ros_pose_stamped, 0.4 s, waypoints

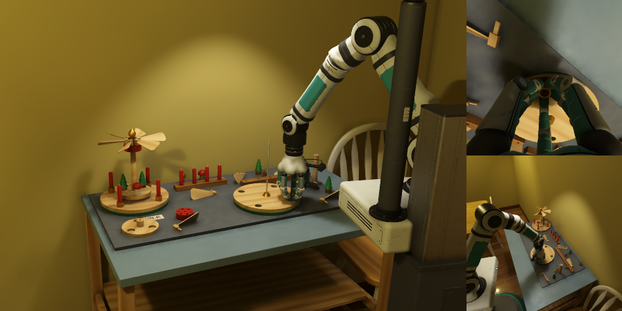R 480 237 52, -1 -2 -100, 7 100 -2, 16, tips 0 -15 146, 16 -5 146, 10 14 147, -10 13 146, -15 -5 146. Base. Camera -1119 811 772, 92 -21 -33, -22 -98 2
pose: {position: {x: 0.4798, y: 0.2367, z: 0.0516}, orientation: {x: -0.033, y: -0.999, z: 0.011, w: 0.004}}
gripper: {position: 0.0164}
thumb: {thumb_x: 0.0000, thumb_y: -0.0150, thumb_z: 0.1465}
index: {index_x: 0.0156, index_y: -0.0051, index_z: 0.1461}
middle: {middle_x: 0.0103, middle_y: 0.0136, middle_z: 0.1468}
ring: {ring_x: -0.0099, ring_y: 0.0132, ring_z: 0.1465}
little: {little_x: -0.0149, little_y: -0.0049, little_z: 0.1463}
base: {forward: 0.0000, left: 0.0000, turn_left: 0.000}

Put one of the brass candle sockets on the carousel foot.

pose: {position: {x: 0.4798, y: 0.2371, z: 0.0516}, orientation: {x: -0.033, y: -0.999, z: 0.011, w: 0.004}}
gripper: {position: 0.0178}
thumb: {thumb_x: 0.0000, thumb_y: -0.0162, thumb_z: 0.1466}
index: {index_x: 0.0168, index_y: -0.0052, index_z: 0.1463}
middle: {middle_x: 0.0104, middle_y: 0.0149, middle_z: 0.1470}
ring: {ring_x: -0.0101, ring_y: 0.0143, ring_z: 0.1467}
little: {little_x: -0.0159, little_y: -0.0051, little_z: 0.1464}
base: {forward: -0.0001, left: -0.0002, turn_left: 0.000}
